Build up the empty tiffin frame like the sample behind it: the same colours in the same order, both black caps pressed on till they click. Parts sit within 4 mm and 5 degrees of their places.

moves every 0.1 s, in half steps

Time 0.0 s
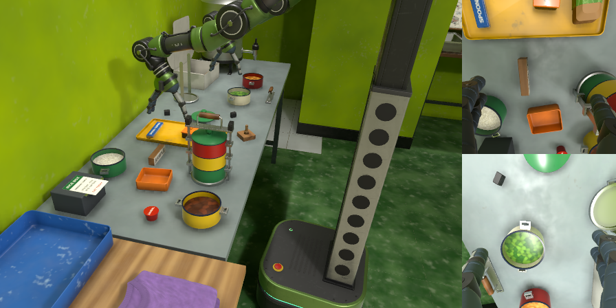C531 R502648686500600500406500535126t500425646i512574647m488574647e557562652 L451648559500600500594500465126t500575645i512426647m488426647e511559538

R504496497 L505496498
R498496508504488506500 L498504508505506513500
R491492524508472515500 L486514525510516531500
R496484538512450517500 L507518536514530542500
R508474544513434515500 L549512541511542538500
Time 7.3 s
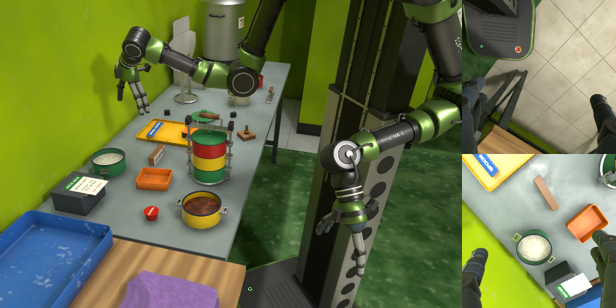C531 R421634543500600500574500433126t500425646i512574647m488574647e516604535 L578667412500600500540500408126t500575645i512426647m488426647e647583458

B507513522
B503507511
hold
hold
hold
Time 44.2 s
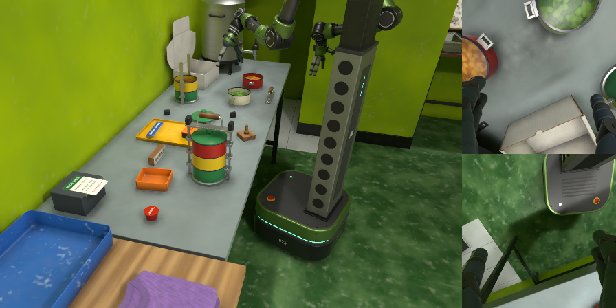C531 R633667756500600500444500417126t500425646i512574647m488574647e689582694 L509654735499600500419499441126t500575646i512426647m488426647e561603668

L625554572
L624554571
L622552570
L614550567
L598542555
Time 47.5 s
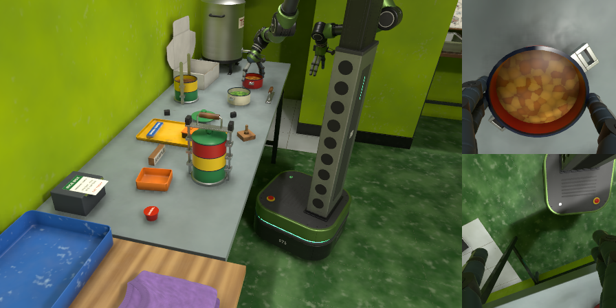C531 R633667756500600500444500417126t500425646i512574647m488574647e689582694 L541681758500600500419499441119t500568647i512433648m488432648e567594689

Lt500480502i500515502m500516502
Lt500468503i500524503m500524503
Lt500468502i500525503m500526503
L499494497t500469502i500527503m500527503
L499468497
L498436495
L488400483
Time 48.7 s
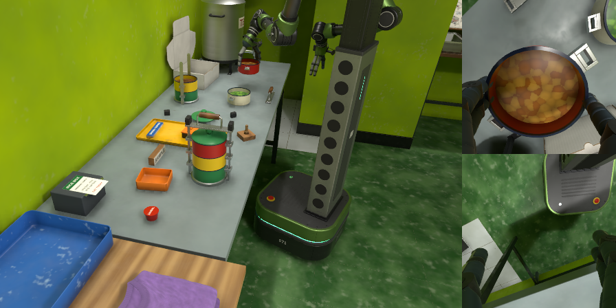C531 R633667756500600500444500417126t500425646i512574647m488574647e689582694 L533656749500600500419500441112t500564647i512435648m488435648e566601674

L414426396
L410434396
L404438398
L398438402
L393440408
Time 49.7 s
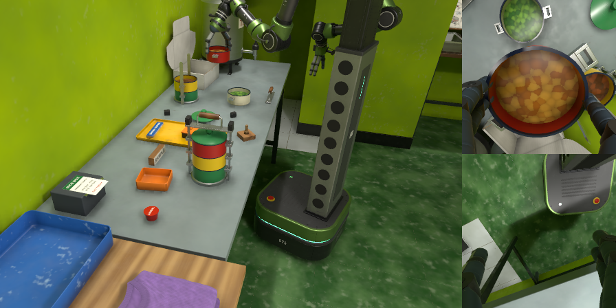C531 R633667756500600500444500417126t500425646i512574647m488574647e689582694 L491631714500600500419500441112t500564647i512435648m488435648e556603662

L366440455
L365442459
L363448462
L365458463
L385480468
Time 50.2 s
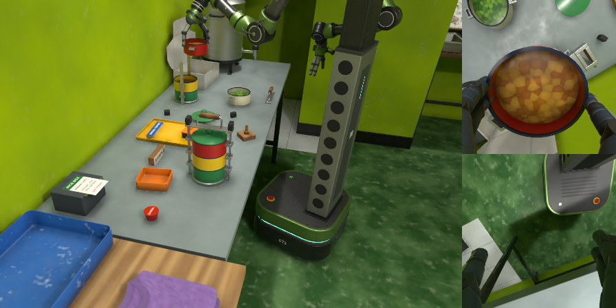C531 R632667756500600500444500417126t500425646i512574647m488574647e689582694 L464620706500600500420500440112t500564647i512435648m488435648e539596667

L411502474
L448510484
L476508491
hold
hold
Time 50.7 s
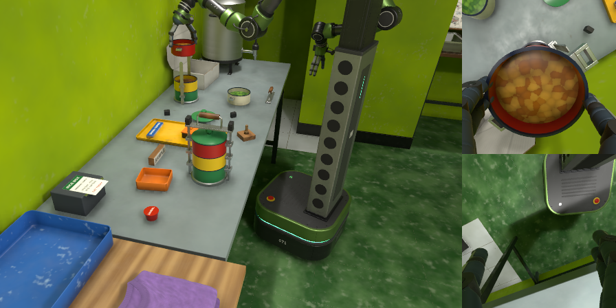C531 R632666756500600500444500417126t500425646i512574647m488574647e689582694 L449620702500600500420500440112t500564647i512435648m488435648e532593668

hold
hold
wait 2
L504496502
hold
L506494501
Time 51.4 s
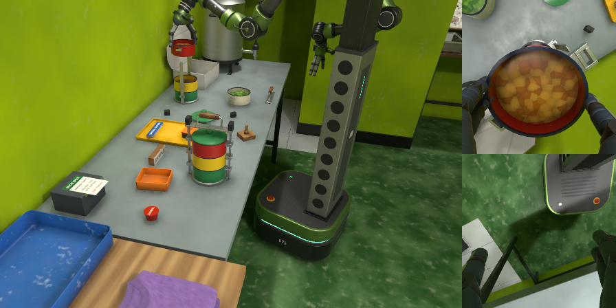C531 R632667756500600500444500417126t500425646i512574647m488574647e689582694 L449621702499600500420499440112t500564647i512435648m488435648e532593668

L504494500
hold
hold
L508520497
L512544493
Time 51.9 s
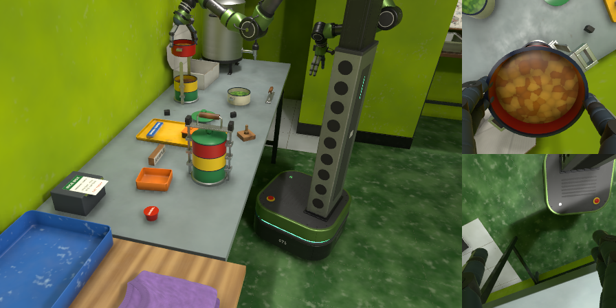C531 R632667756500600500444500417126t500425646i512574647m488574647e689582694 L449621702499600500420499440112t500564647i512435648m488435648e532593668

L514562493
L509564495
L505554498
L503544499
L503538499
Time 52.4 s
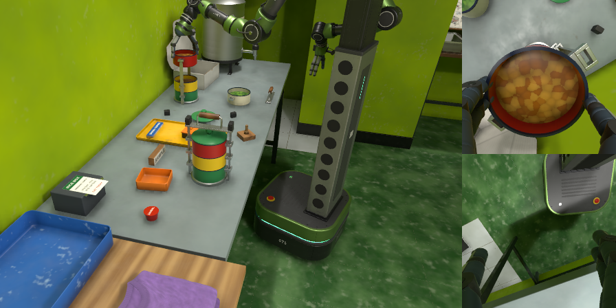C531 R632667756500600500444500417126t500425646i512574647m488574647e689582694 L451633701500600500420500440112t500564647i512435648m488435648e536595666

L503544499
L504562497
L503578499
L503578499
L503564499
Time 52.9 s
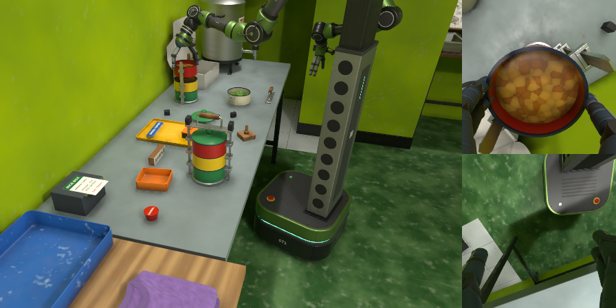C531 R632667756500600500444500417126t500425646i512574647m488574647e689582694 L451648701500600500420500440112t500564647i512435648m488435648e537596665

L503546499
L503532499
L503518499
hold
hold
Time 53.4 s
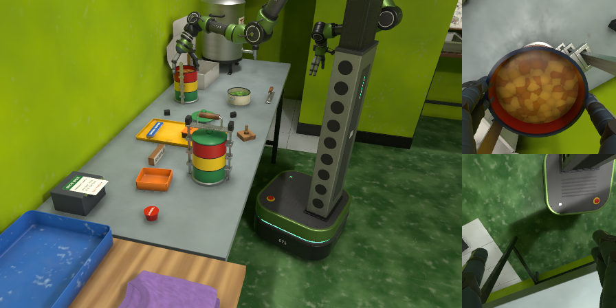C531 R632667756500600500444500417126t500425646i512574647m488574647e689582694 L451654701500600500420500440112t500564647i512435648m488435648e537597664

hold
L501500498t500485502i500513502m500514502
L501500498500500500500t500501500i500500501m500500501
Lt500501500i500499500m500499500
Lt500502500i500498500m500498500
Lt500503501i500497501m500497501
Lt500506500i500495500m500496500
Lt500507500m500496500
Lt500505499i500498499
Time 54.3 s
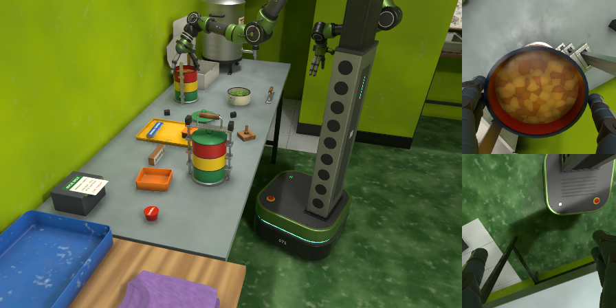C531 R632667756500600500444500417126t500425646i512574647m488574647e689582694 L451654701500600500420500440126t500573646i512428647m488427647e537596665

L503484499i500499499m500498499
L503460499i500499499
L503430499t500501500
L503404499i500499500
L503396499
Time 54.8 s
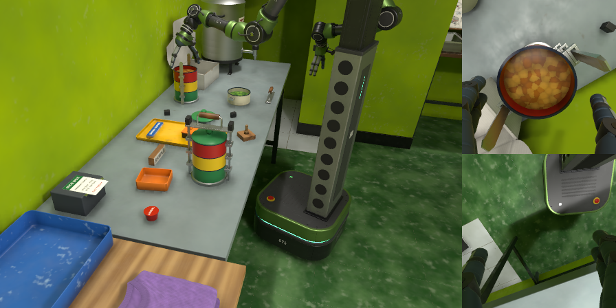C531 R632667756500600500444500417126t500425646i512574647m488574647e689582694 L451643701499600500420500440126t500575646i512426646m488426647e537596665

L503406499
L503432499
L503462499
hold
hold
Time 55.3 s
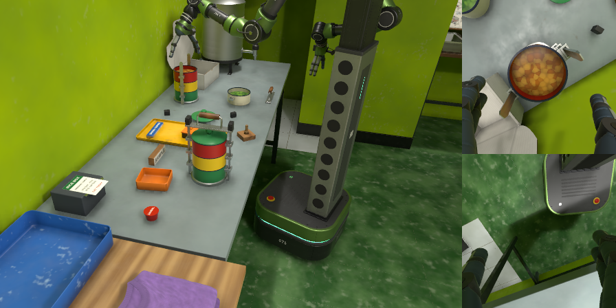C531 R632667756500600500444500417126t500425646i512574647m488574647e689582694 L451633701500600500420500440126t500575646i512426647m488426646e536595666

hold
hold
L515498474t500492500i500508500m500509500
L529502447t500488500i500512500m500512500
L546522416500498500500t500490499i500511500m500511500
L558544395t500491499i500510500m500511500
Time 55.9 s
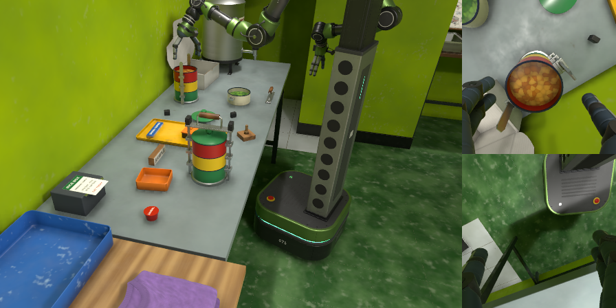C531 R632667756500600500444500417126t500425646i512574647m488574647e689582694 L455634693500600500420500440108t500564646i512438647m488439647e540598661

L564564382t500490500i500511500m500511500
L567574377500498500500t500489500i500511500m500511500
L566580378t500489500i500511500m500511500
L565584380500498500500t500489500i500511500m500511500
L564586382500498500500t500489500i500511500m500511500
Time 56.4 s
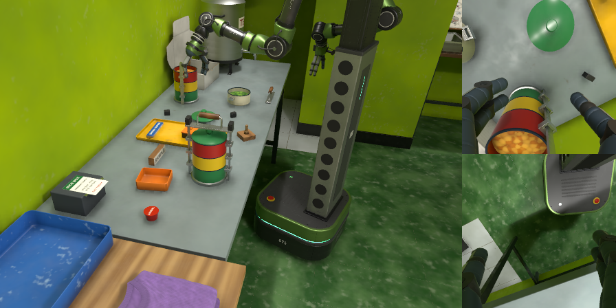C531 R633666756500600500444500417126t500425646i512574647m488574647e689582694 L467650668500600500421500439075t500547646i512455647m488455647e558606647

L563590384t500489500i500511500m500512500
L561594387500498500500t500489500i500512500m500512500
L558596395t500488500i500511500m500511500
L548592416t500496499i500504499m500503499
L533580443t500486497i500511498m500511498
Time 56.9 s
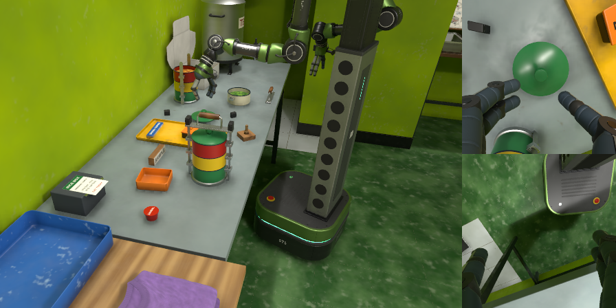C531 R633666756500600500444500417126t500425646i512574647m488574647e689582694 L478668647500600501421500438047t500533645i512469647m488469646e575608640

L519554469t500496499i500503499m500503499
Lt500489498i500509499m500509499
L504510495t500503501i500498501m500497501
Lm500497501
hold
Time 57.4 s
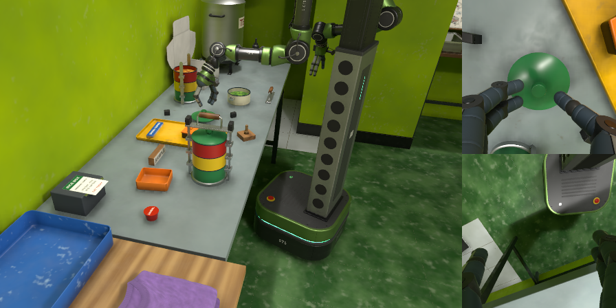C531 R633667756500600500444500417126t500425646i512574647m488574647e689582694 L480674645500600500421500438039t500528645i512472647m488472646e578608639

hold
L491524509500498500500
L484548519
L484562519
L492560512
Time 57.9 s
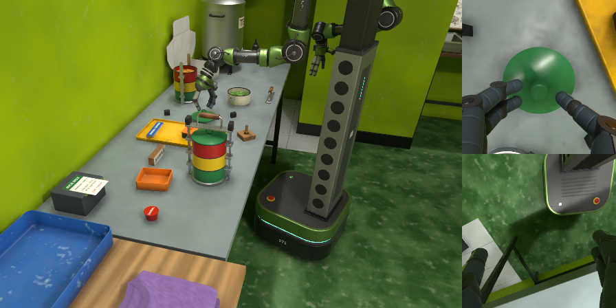C531 R633666756500600500444500417126t500425646i512574647m488574647e689582694 L478681647500600500422500438041t500530645i512471647m488472646e575608640

L496542505
hold
hold
hold
hold
hold
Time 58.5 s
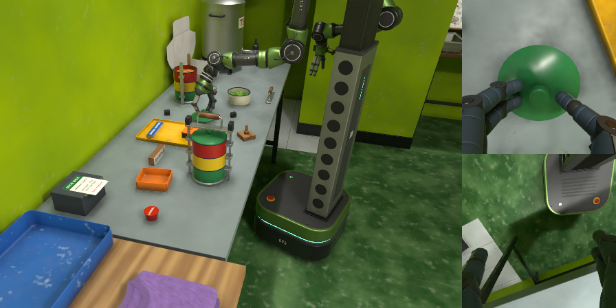C531 R633666756500600500444500417126t500425646i512574647m488574647e689582694 L478685647500600500422500438041t500530645i512471647m488472646e573608640

hold
L500500500
hold
L500500500
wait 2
Lt500496500i500505500m500505500
hold
Lt500496500i500505500m500505500
Lt500496500i500505500m500505500
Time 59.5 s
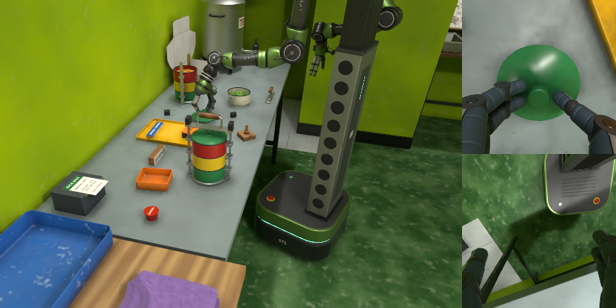C531 R633666756500600500444500417126t500425646i512574647m488574647e689582694 L478685647500600500422500438032t500526645i512476647m488476646e573608640

Lt500496500i500505500m500505500
Lt500496500i500505500m500505500
Lt500496500i500505500m500505500
Lt500496500i500505500m500505500
Lt500496500i500505500m500505500
Lt500501500i500505500m500501500
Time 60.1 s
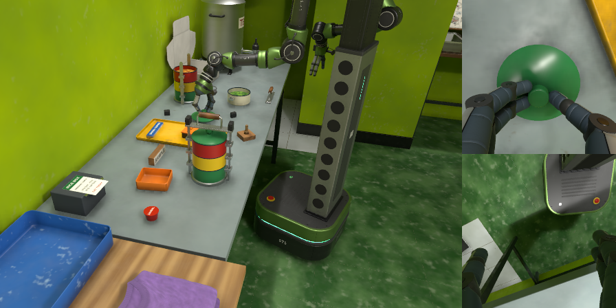C531 R633666756500600500444500417126t500425646i512574647m488574647e689582694 L478685647500600500422500438020t500520646i512484647m488483647e573608640

Lt500491497i500508497m500507497
Lt500480491i500515493m500515493
Lt500475489i500517492m500518493
Lt500477489m500517493
L500482500i500517493m500518493
L500454500t500477489i500518492
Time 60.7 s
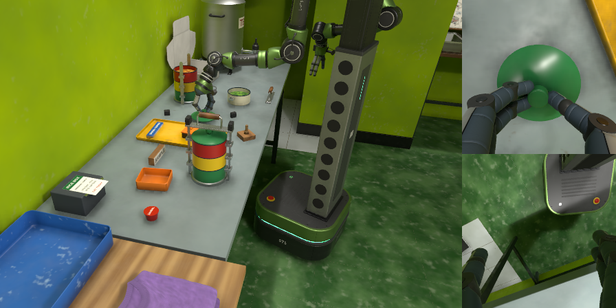C531 R633666756500600500444500417126t500425646i512574647m488574647e689582694 L478685647500600500422500438016t500518644i512485646m488485646e573608640

L499414502i500519492m500519492
L498378504
L498354510t500475488i500521491m500521491
L493344519
L486342529
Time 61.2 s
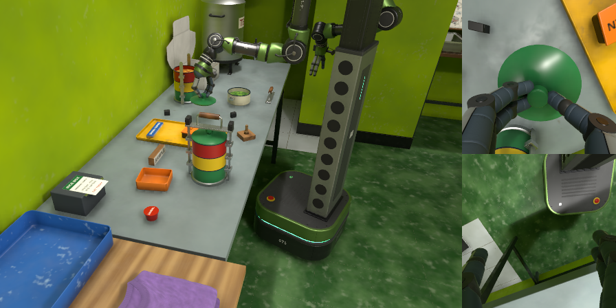C531 R633666756500600500444500417126t500425646i512574647m488574647e689582694 L477662648499600500422500437015t500517644i512485646m488485646e575608640

L481344542i500521490
L473352558
L463362573
L454380593
L446402611
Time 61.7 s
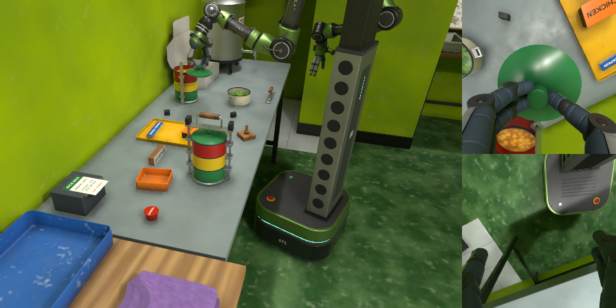C531 R633666756500600500444500417126t500425646i512574647m488574647e689582694 L472635658499600500422500438015t500517644i512485646m488485646e561607645

L439424626
L434444637
L431462642
L430476644
L438494628
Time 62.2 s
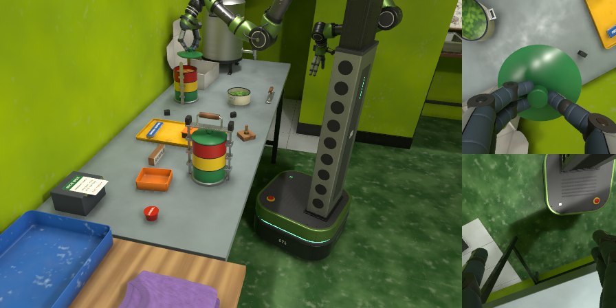C531 R632667756500600500444500417126t500425646i512574647m488574647e689582694 L458622687500600500422500438015t500517644i512485646m488485646e540599659

L453514601
L469524567
hold
L494508513
hold
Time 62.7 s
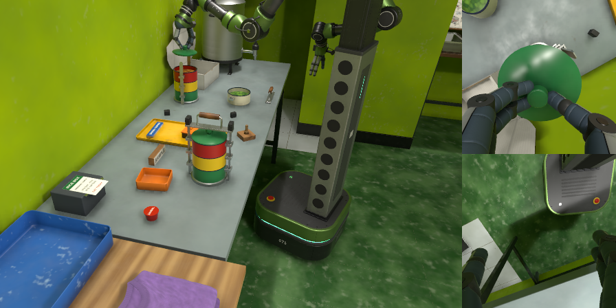C531 R632667756500600500444500417126t500425646i512574647m488574647e689582694 L451625702500600500422500438015t500517644i512485646m488485646e533594667

hold
hold
L501526498504500497500
L500552496507500494500
L502580496507500494500
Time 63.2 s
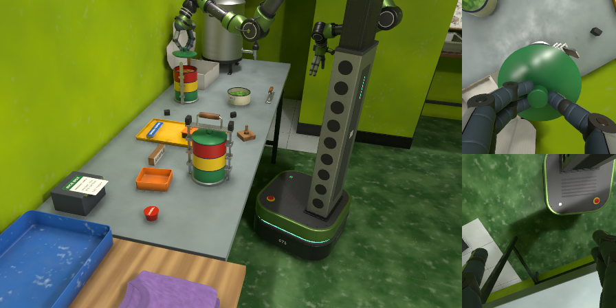C531 R632667756500600500444500417126t500425646i512574647m488574647e689582694 L451628702501600502422502438015t500517644i512485646m488485646e534594667

L502588496
L504580497
L501564498t500476489m500521490
L501546498
L503532499
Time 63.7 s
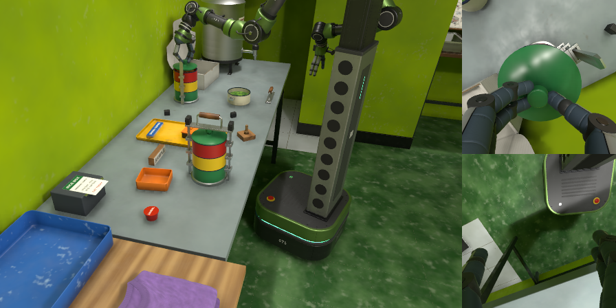C531 R632667756500600500444500417126t500425646i512574647m488574647e689582694 L450643702503600504422505438015t500517644i512485646m488485646e535595665

L503520499
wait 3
Lt500482492i500516493m500516493
Lt500494498i500506498m500506498
Lt500501500i500499500m500499500
Lt500502500i500498500m500498500
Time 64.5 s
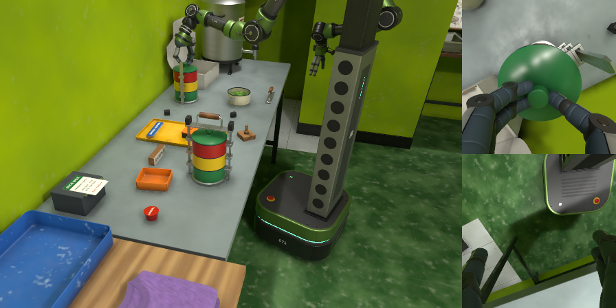C531 R633667756500600500444500417126t500425646i512574647m488574647e689582694 L450646702503600504422504438018t500519644i512484646m488484646e536596665

Lt500503500i500497500m500497500
Lt500503500i500496500m500496500
Lt500511501i500487500m500488500
Lt500509501i500489500m500490500
Lt500506501
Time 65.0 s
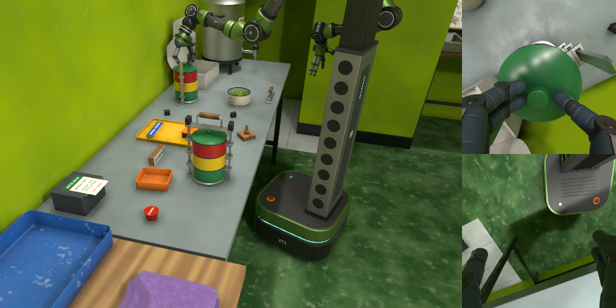C531 R632667756500600500444500417126t500425646i512574647m488574647e689582694 L450646702503600504422504438037t500528645i512474647m488474646e536596665

hold
L503494499
L501468498
L506436501500502500500
L536412504500508500500
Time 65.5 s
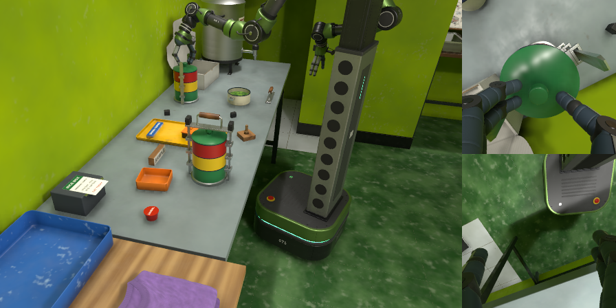C531 R632667756500600500444500417126t500425646i512574647m488574647e689582694 L451642702503600504422504438042t500530645i512471646m488471646e535596665

L574408508499518497500
L614438511500526496500
L641474515499534493500
L656510516499536493500
L659532515499538493500
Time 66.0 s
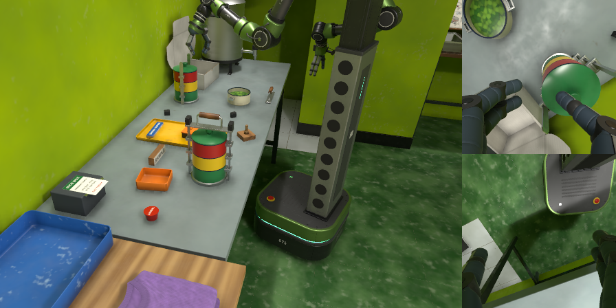C531 R633667756500600500444500417126t500425646i512574647m488574647e689582694 L472632704505600502412506452042t500530645i512471646m488471646e549602660

L657546514499538493500
L655552513499538493500
L656554516500536491500
L656554516500536491500
L654556515502536492500
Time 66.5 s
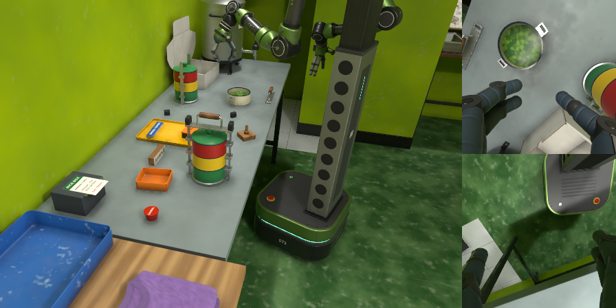C531 R633667756500600500444500417126t500425646i512574647m488574647e689582694 L503642707510599499403510476042t500530645i512471646m488471646e568607648

L654556515502536492500
L654556515502536490500
L654556515502536490500
L652558514502536490500
L651562513502536490500
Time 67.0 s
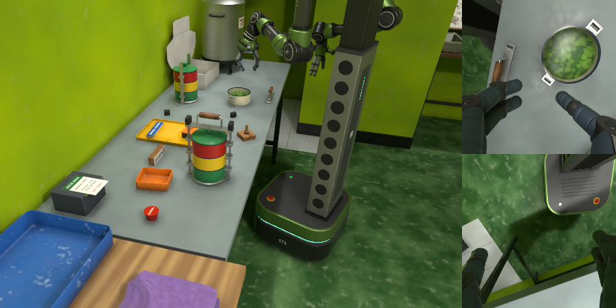C531 R633667756500600500444500417126t500425646i512574647m488574647e689582694 L535653710515599497401515502042t500530645i512471646m488471646e578608633

L646568513504534491500
L637574513504532491500
L609574511504526491500
L580570509503518493500
L544550505503510495500
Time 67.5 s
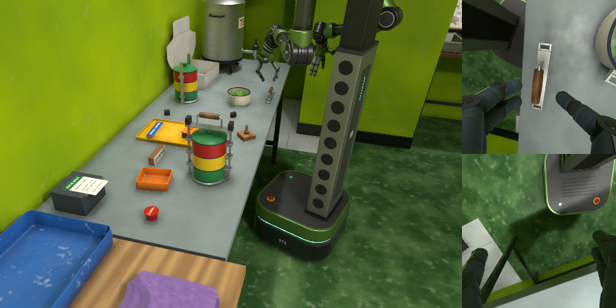C531 R633667756500600500444500417126t500425646i512574647m488574647e689582694 L559666712519598495404519521042t500530645i512471646m488471646e577607625

hold
hold
L502502501
hold
hold
L501524512
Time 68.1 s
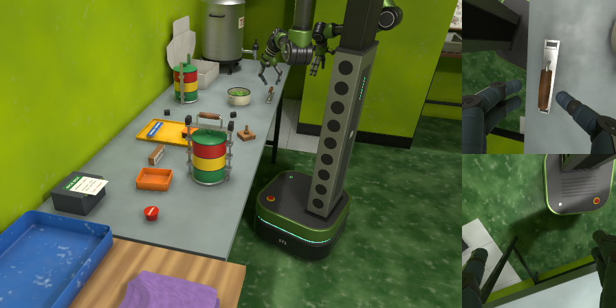C531 R633667756500600500444500417126t500425646i512574647m488574647e689582694 L563671712520598495405521524042t500530645i512471646m488471646e576607625

L503548521500498500500
L503564521
L503562512
L500542504
L500522500
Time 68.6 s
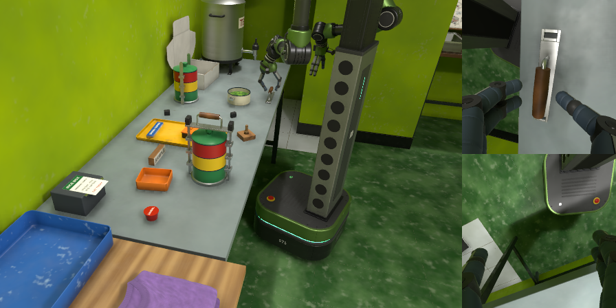C531 R633667756500600500444500417126t500425646i512574647m488574647e689582694 L563680715520598495405521523042t500530645i512471646m488471646e576607629

hold
L500502500
hold
hold
Lt500495500i500505500m500504500
hold
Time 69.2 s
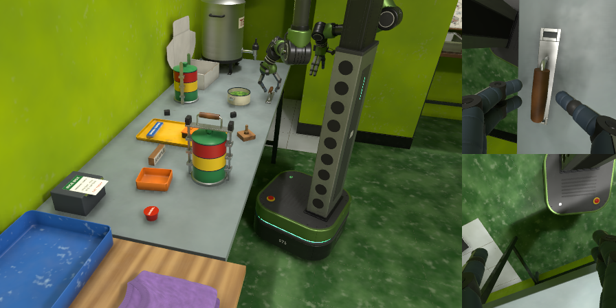C531 R633667756500600500444500417126t500425646i512574647m488574647e689582694 L563682715520598495405521523042t500530645i512471646m488471646e576607630

Lt500495500m500504500
Lt500495500i500505500m500504500
Lt500495500i500505500m500504500
Lt500495500m500504500
Lt500495500i500505500m500504500
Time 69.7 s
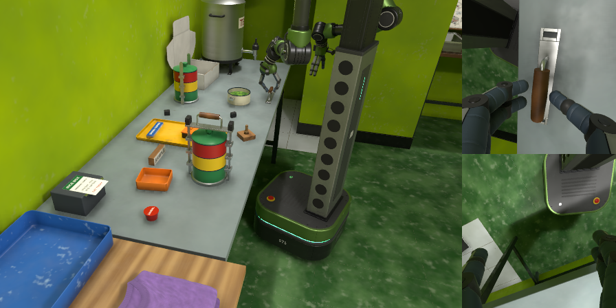C531 R633667756500600500444500417126t500425646i512574647m488574647e689582694 L563682715520598495405521523025t500521645i512479646m488478646e576607630

Lt500495500i500505500m500504500
Lt500495500m500504500
Lt500495500i500505500m500504500
Lt500501500i500499500m500504501
Lt500495498i500504499m500502499
